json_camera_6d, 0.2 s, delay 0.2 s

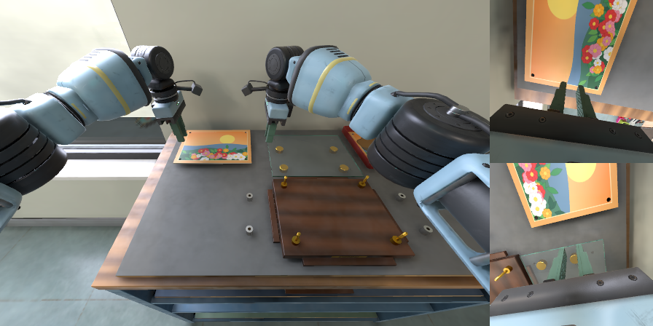R 77 -86 559, -9 71 70, -1 -70 72, 20. L -201 -88 561, 8 72 69, -1 69 -72, 20. Base. Head 0 44. Camera 401, 0 -72 -69
{"right": {"position": [0.077, -0.086, 0.559], "rotation": [-0.996, -0.057, -0.064, -0.006, -0.699, 0.715], "gripper": 0.020}, "left": {"position": [-0.201, -0.088, 0.561], "rotation": [0.997, -0.053, -0.064, -0.010, 0.690, -0.724], "gripper": 0.020}, "base": [0.000, 0.000, 0.000], "head": [-0.001, 0.768]}

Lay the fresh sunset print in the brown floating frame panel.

{"right": {"position": [0.077, -0.086, 0.559], "rotation": [-0.996, -0.058, -0.065, -0.006, -0.699, 0.715], "gripper": 0.020}, "left": {"position": [-0.201, -0.088, 0.561], "rotation": [0.997, -0.052, -0.064, -0.010, 0.690, -0.724], "gripper": 0.020}, "base": [-0.001, 0.033, -0.001], "head": [-0.003, 0.768]}
